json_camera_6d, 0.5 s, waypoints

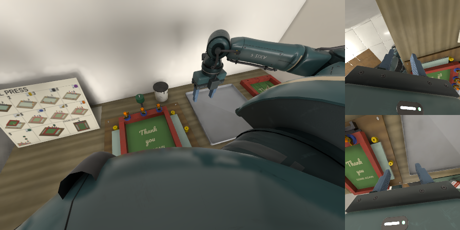R 134 -80 501, 0 59 80, 95 -26 18, 67. L -449 204 259, 0 61 79, 24 -77 59, 45. Base. Head -31 53. Camera 1366, 0 -60 -80
{"right": {"position": [0.134, -0.080, 0.501], "rotation": [-0.316, -0.763, 0.565, 0.949, -0.256, 0.184], "gripper": 0.067}, "left": {"position": [-0.449, 0.204, 0.259], "rotation": [-0.970, -0.191, 0.151, 0.243, -0.768, 0.592], "gripper": 0.045}, "base": [0.000, 0.000, 0.000], "head": [-0.540, 0.925]}

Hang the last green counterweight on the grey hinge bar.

{"right": {"position": [0.152, -0.068, 0.507], "rotation": [-0.316, -0.762, 0.565, 0.949, -0.256, 0.185], "gripper": 0.067}, "left": {"position": [-0.450, 0.203, 0.259], "rotation": [-0.970, -0.191, 0.150, 0.243, -0.768, 0.593], "gripper": 0.045}, "base": [0.000, 0.000, 0.000], "head": [-0.539, 0.925]}
